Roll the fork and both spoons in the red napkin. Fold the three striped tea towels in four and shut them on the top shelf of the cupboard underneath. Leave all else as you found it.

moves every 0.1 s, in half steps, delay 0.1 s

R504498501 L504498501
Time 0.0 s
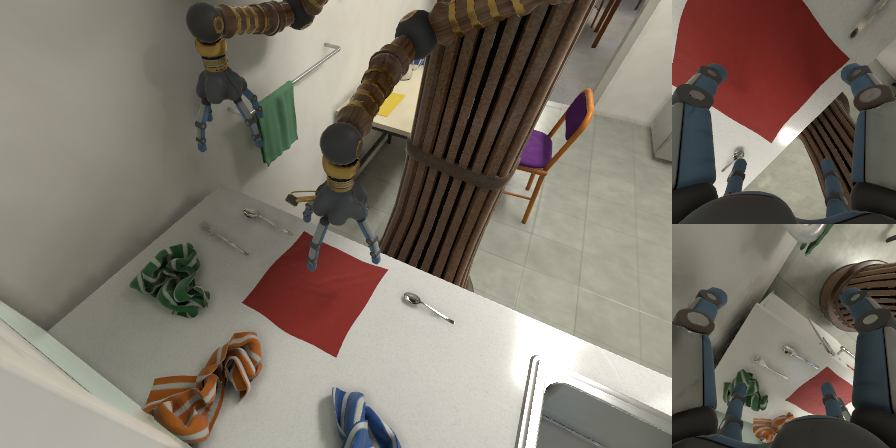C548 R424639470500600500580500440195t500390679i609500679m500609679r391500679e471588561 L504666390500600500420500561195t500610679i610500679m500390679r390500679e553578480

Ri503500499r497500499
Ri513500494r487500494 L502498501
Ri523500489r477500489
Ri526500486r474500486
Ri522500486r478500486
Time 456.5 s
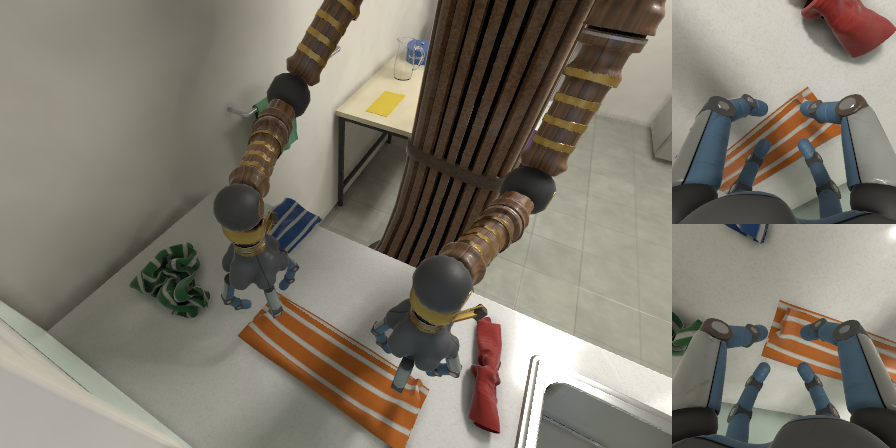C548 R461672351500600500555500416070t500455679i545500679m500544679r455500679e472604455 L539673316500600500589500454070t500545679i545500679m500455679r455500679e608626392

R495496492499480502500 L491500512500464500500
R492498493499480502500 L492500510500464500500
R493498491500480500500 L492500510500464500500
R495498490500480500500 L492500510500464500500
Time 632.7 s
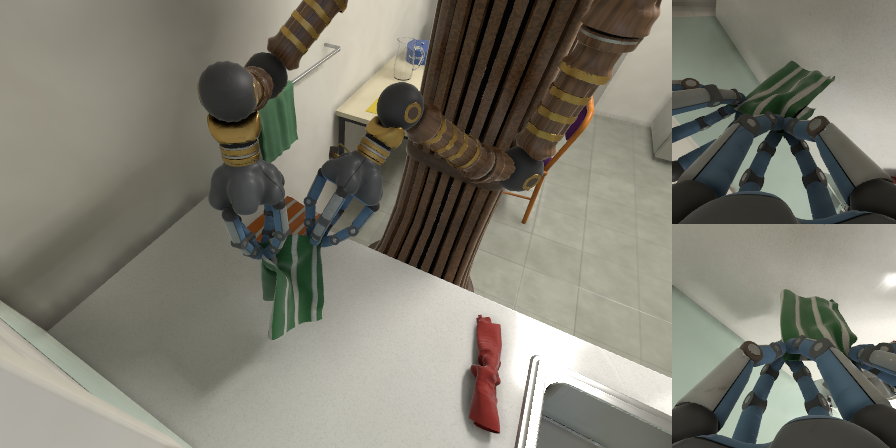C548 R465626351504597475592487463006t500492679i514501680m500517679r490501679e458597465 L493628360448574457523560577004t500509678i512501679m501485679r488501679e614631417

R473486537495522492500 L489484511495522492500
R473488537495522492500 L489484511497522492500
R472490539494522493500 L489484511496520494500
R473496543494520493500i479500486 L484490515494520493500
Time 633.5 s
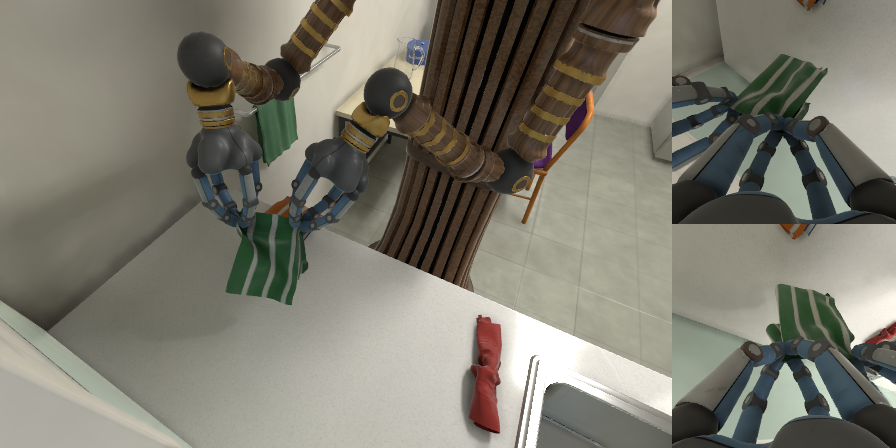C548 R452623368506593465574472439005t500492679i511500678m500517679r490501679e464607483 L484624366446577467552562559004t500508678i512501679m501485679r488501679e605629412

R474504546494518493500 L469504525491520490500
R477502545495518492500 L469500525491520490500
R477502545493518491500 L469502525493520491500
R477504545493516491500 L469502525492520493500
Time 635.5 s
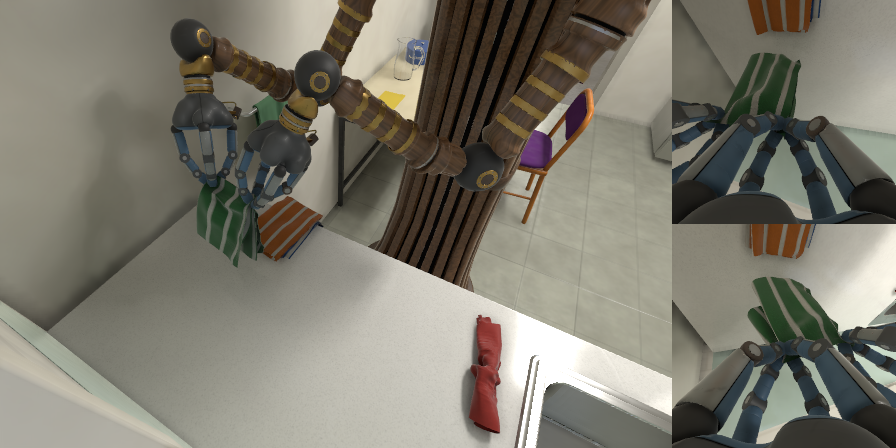C548 R431626400505584446533447422005t500492679i511500678m500517679r490501679e488623502 L458627384451584477584552513004t500508678i512501679m501485679r488501679e583621405

hold
hold
hold
hold
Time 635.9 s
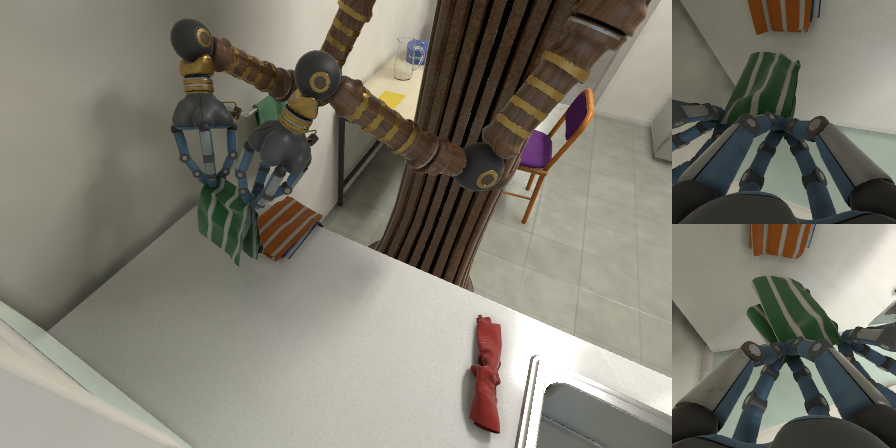C548 R431626400505584446533447422005t500492679i511500678m500517679r490501679e488623502 L458627384451584477584553513004t500508678i512501679m501485679r488501679e583621405

hold
hold
hold
hold
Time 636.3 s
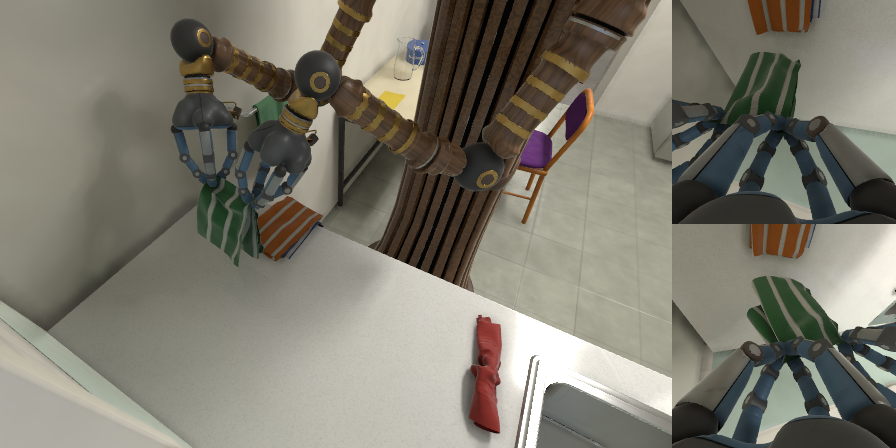C548 R431626400505584446533447422005t500492679i511500678m500517679r490501679e488623502 L458627384451584477584553513004t500508678i512501679m501485679r488501679e583621405

hold
hold
hold
hold
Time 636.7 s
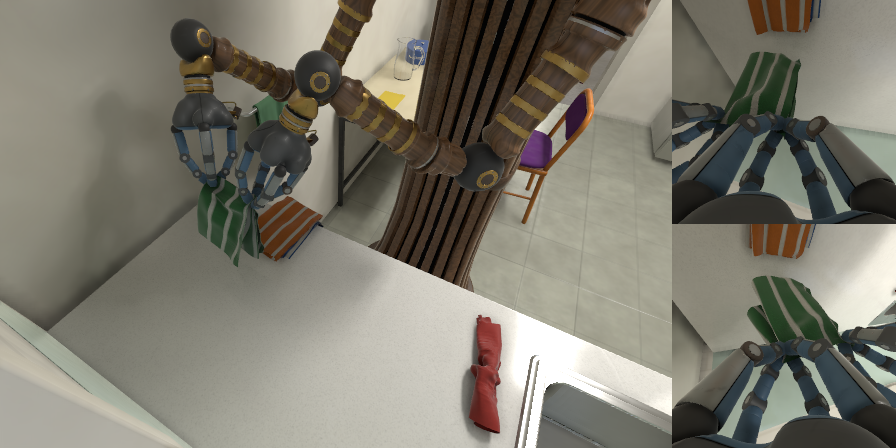C548 R431626400505584446533447422005t500492679i511500678m500517679r490501679e488623502 L458627384451584477584553513004t500508678i512501679m501485679r488501679e583621405

hold
hold
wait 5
R502504501 L504506500
R502514501497500501500 L504514500
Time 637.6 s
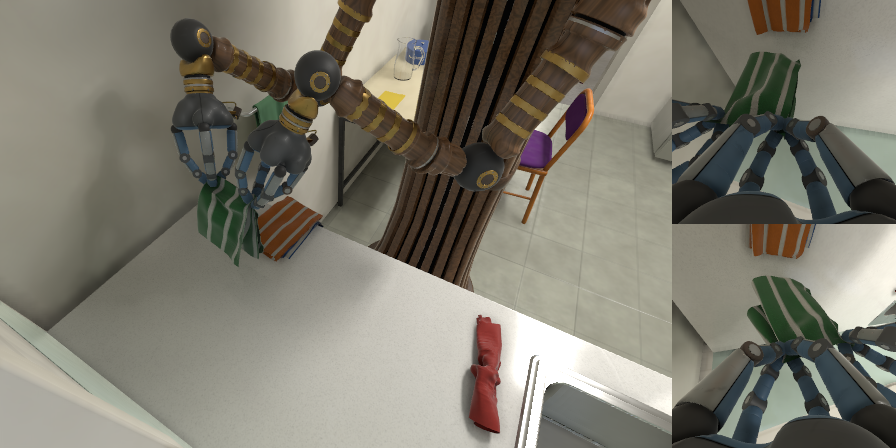C548 R431626400505584446533447422005t500492679i511500678m500517679r490501679e488623502 L458627384451584477584553513004t500508678i512501679m501485679r488501679e583621405

R502522501 L505524498498500499500
R502528501 L503530497497500501500
R500532500e514506503 L503532497
R500534500499500502500e516506504 L505532498
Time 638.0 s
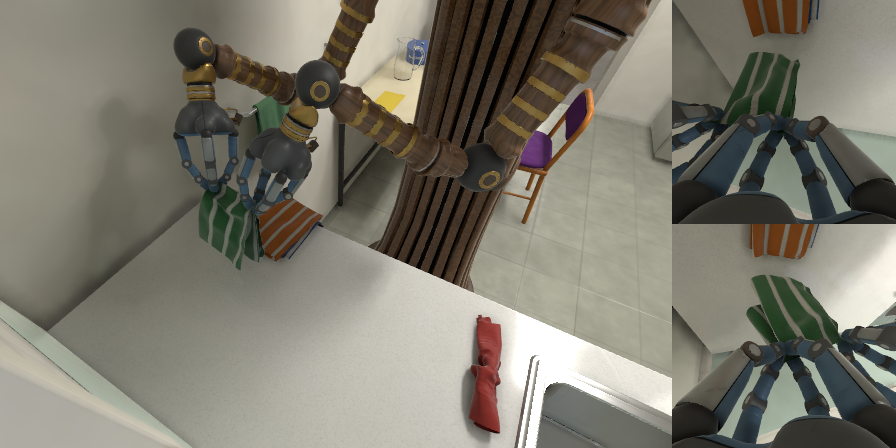C548 R431631399505583445533447422005t500492679i511500678m500517679r490501679e492624501 L458632383451584476584553512004t500508678i512501679m501485679r488501679e585622406

R501532503 L506532500497500501500
R503528508 L507532503
R509522516497502501500 L512526513
R514520525 L517520522497500501500
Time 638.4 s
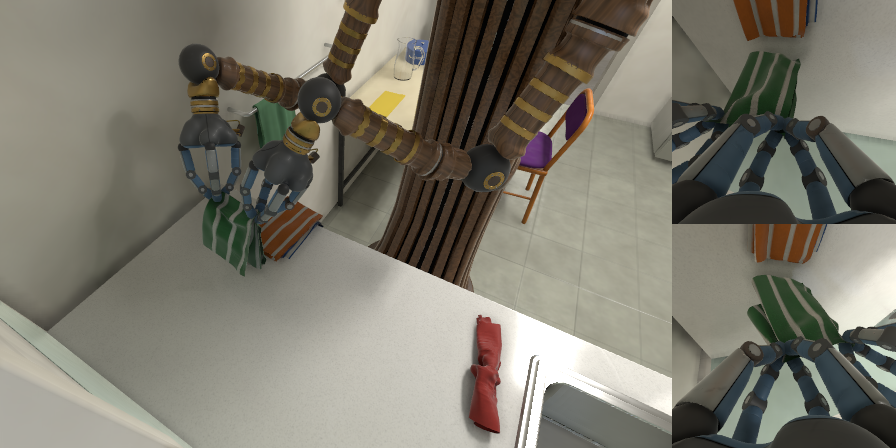C548 R430638400505583445534446423005t500492679i511500678m500517679r490501679e496626501 L459639383451583475584553512004t500508678i512501679m501485679r488501679e588624407

R517518528499500502500 L520518525
R517516528499500502500 L520518525497500501500
R517516528499500502500 L520518525497500501500
R515518529499500502500 L518518526
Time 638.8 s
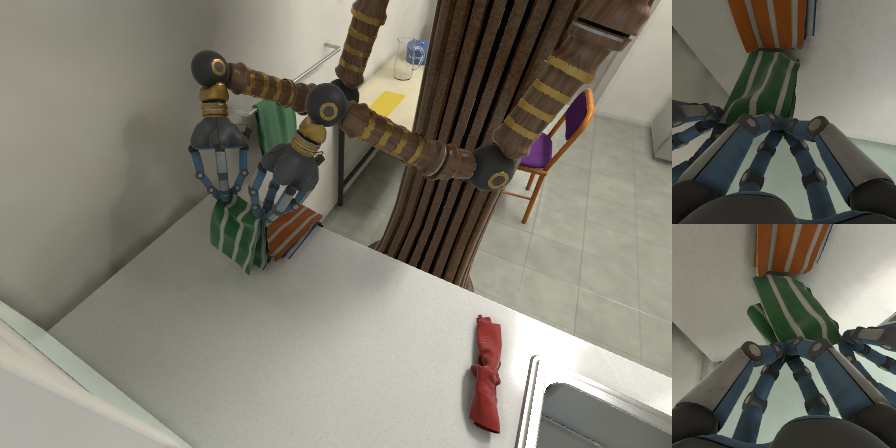C548 R433643405504582443534445424005t500492679i511500678m500517679r490501679e507629499 L462643388450583474583554511004t500508678i512501679m501485679r488501679e593626410

R515518529499500502500 L518520526497500501500
R517516528 L520518527
R517516528499502502500 L520518527
R517518528 L520518525
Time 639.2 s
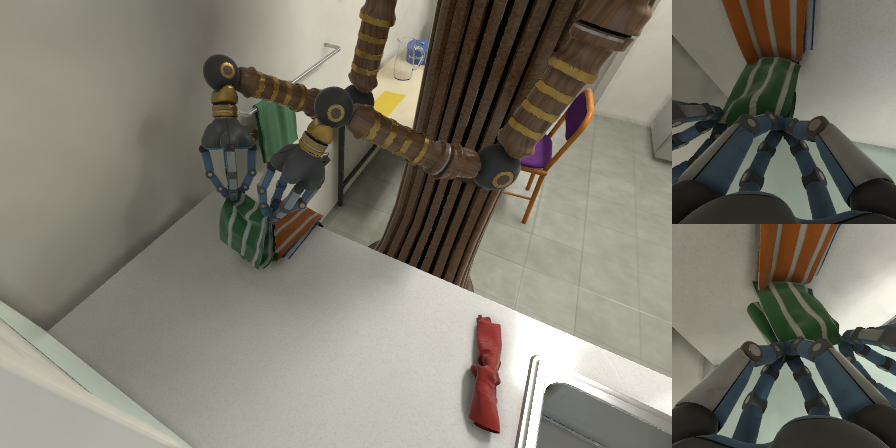C548 R436647410503581442535445424005t500492679i511500678m500517679r490501679e519632495 L465647394449582473583555510004t500508678i512501679m501485679r488501679e598628413

R517518528500500500500 L519518524499500502500
R515518527 L519520524
R515518527500500500500 L518520526497500501500
R515518529499500502500 L518518526
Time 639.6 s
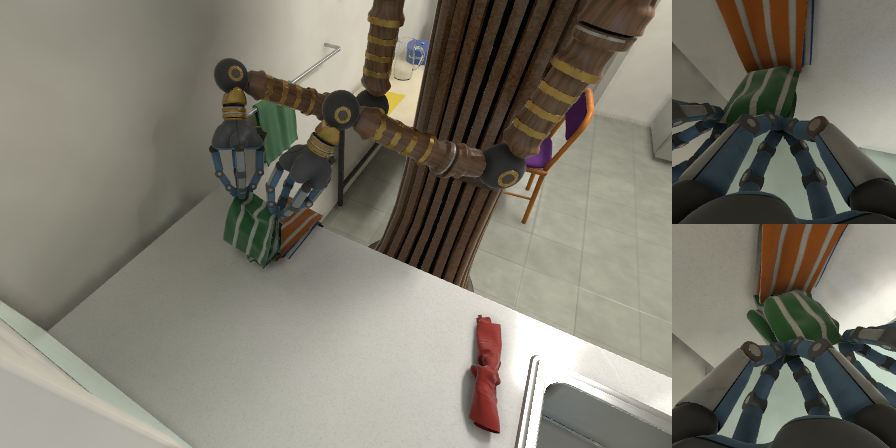C548 R439651415503581441535444425005t500492679i511500678m500517679r490501679e529632490 L467651399449581473583555510004t500508678i512501679m501485679r488501679e603629416

R514514525 L519516524
R514512520 L516512519
R509508516 L512510513
R506506511 L508506507
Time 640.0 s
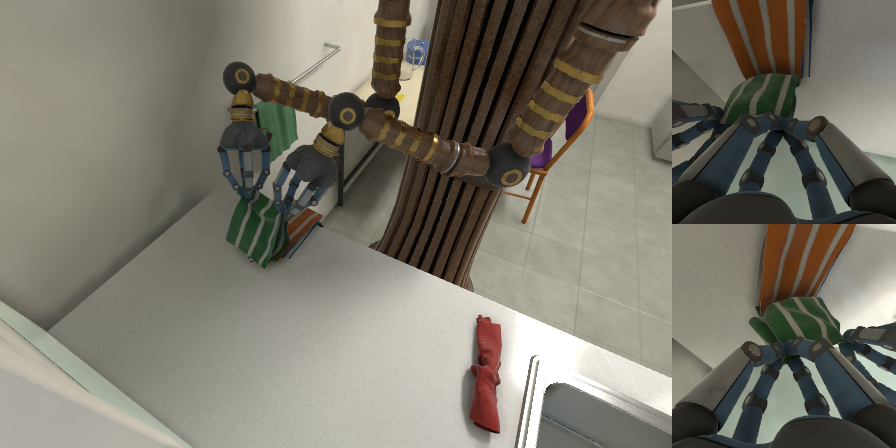C548 R442655421502580440535444425005t500492679i511500678m500517679r490501679e536632485 L471655404448581472582556509004t500508678i512501679m501485679r488501679e606630418

L505502504
L506500502
hold
R503496503
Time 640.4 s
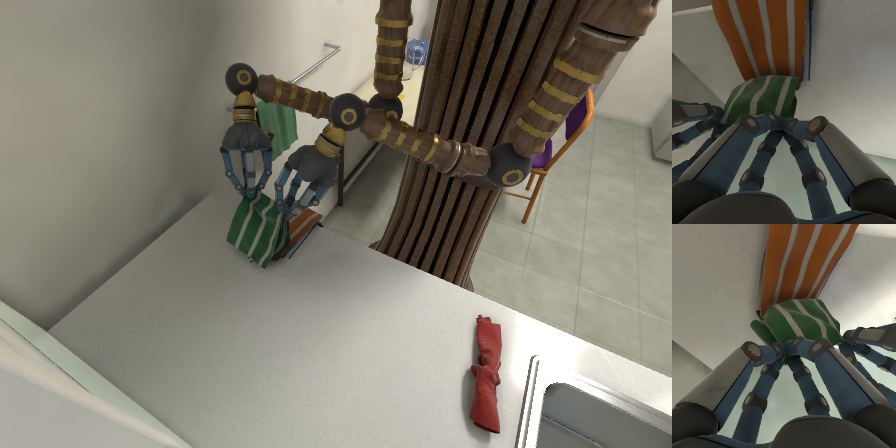C548 R443656422503581441535444425005t500492679i511500678m500517679r490501679e538632484 L471657406448581472583556509004t500508678i512501679m501485679r488501679e607630419

hold
hold
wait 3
R504502506 L506502502
R506506511 L510506508
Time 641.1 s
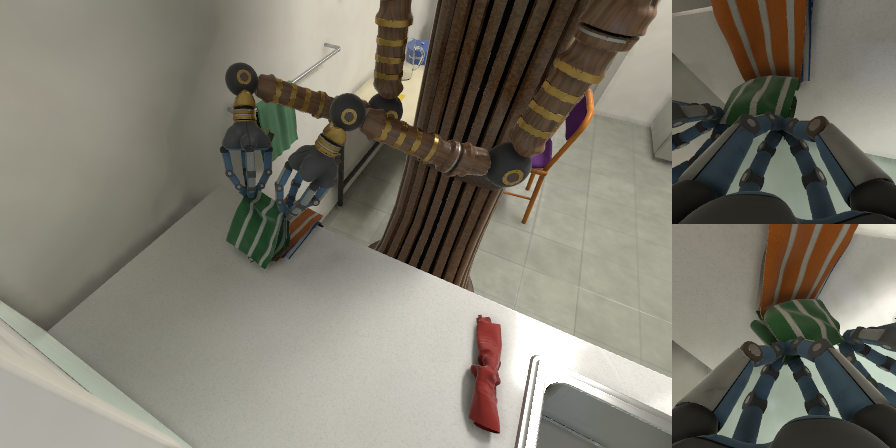C548 R443656422503581441535444425005t500492679i511500678m500517679r490501679e538632484 L471657406448581472582556509004t500508678i512501679m501485679r488501679e607630419

R509510516 L514512514497498501500
R511514521497500501500 L516516519
R512516524 L516518521
R512516524 L516518521
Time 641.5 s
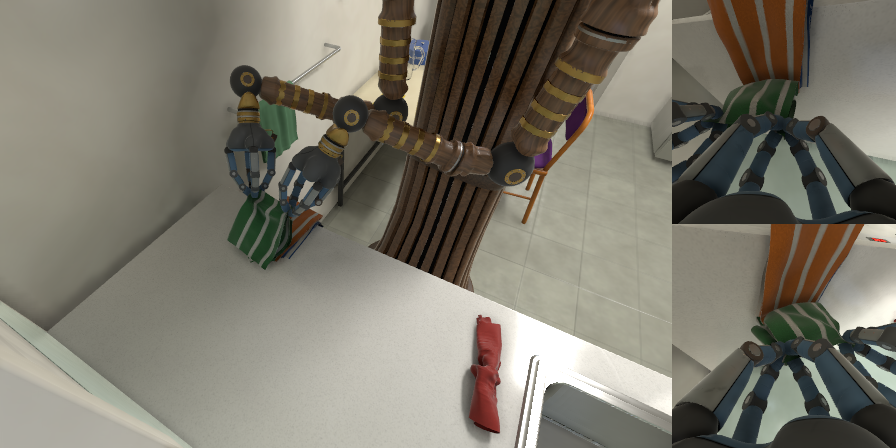C548 R445660425503580440535443426005t500492679i511500678m500517679r490501679e541632482 L473660409448580471582556509004t500508678i512501679m501485679r489500679e609631420

R512516524 L518518520
R513516522 L518516520497500501500
R511516521499500502500 L516518519
R511516521 L516520519
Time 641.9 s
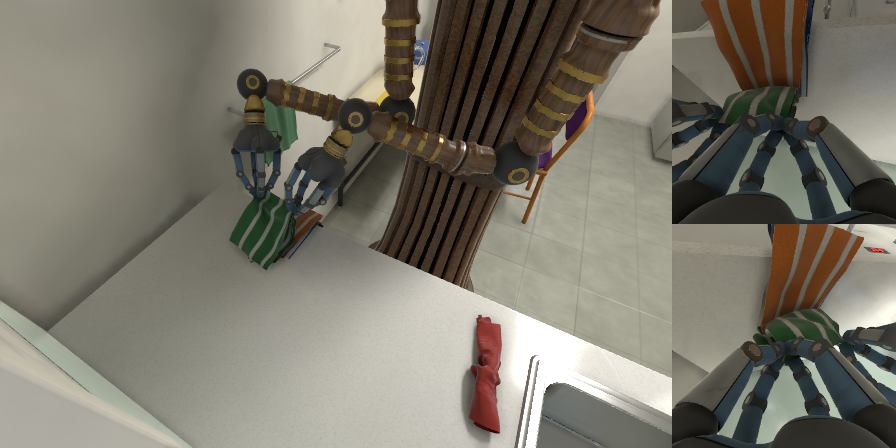C548 R447664430502580440535443426005t500492679i511500678m500517679r490501679e546631480 L476664413448580470582557508004t500508678i512501679m501485679r489500679e613631422

R513518522499502502500e515498506 L516520519
R511518521 L516520519497500501500
R511518521499500502500 L516520519
R510518523 L516520519
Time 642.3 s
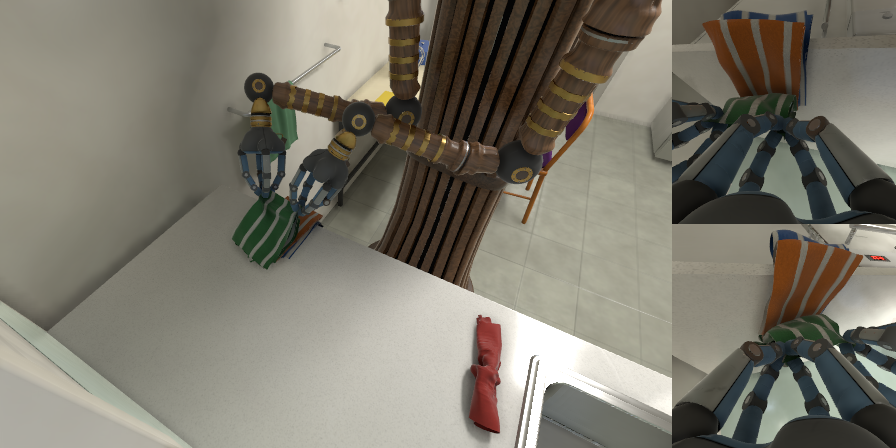C548 R449667433501579439536442426005t500492679i511500678m500517679r490501679e550630479 L478668417447579469582557508004t500508678i512501679m501485679r489500679e616632424

R511518521497500501500 L514520518
R511518521 L514520518497500501500
R511518521 L515520516
R511518521 L516520519
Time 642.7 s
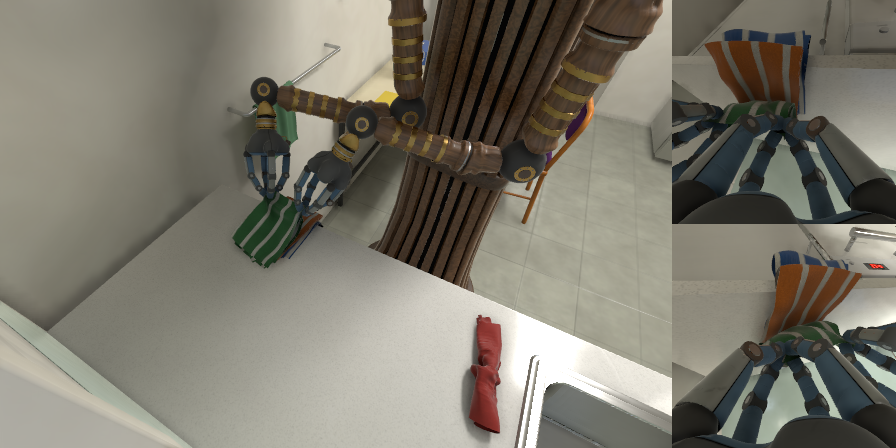C548 R451672437501578437536441428005t500492679i511500678m500517679r490501679e554629478 L480672421447579469581558507004t500508678i512501679m501485679r489500679e619632425

R511518521499500502500 L516520519
R511518521 L516520519497500501500
R511518521 L514520518
R511518521499502502500 L516522519
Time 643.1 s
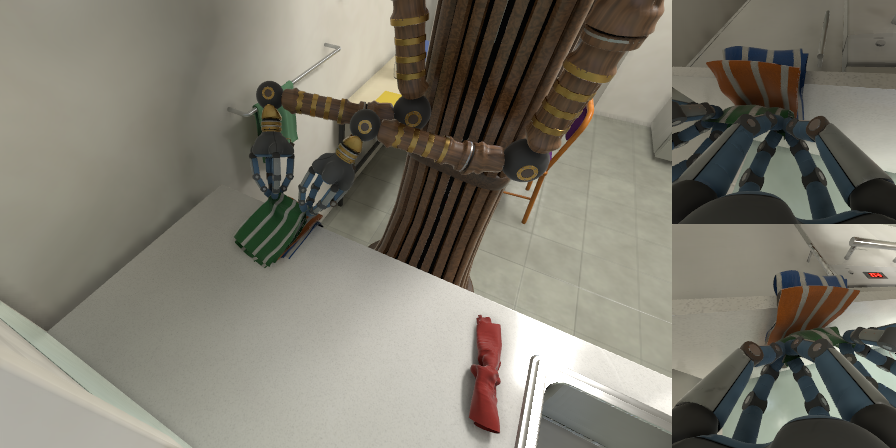C548 R454677442501578437537441428005t500492679i511500678m500517679r490501679e556629477 L483677425446578468581558507004t500508678i512501679m501485679r489500679e621632426

R511518521 L516522519
R511518521e505498491 L514520518497500501500
R510516519499500502500e501498492 L513518516
R507514515 L514516514
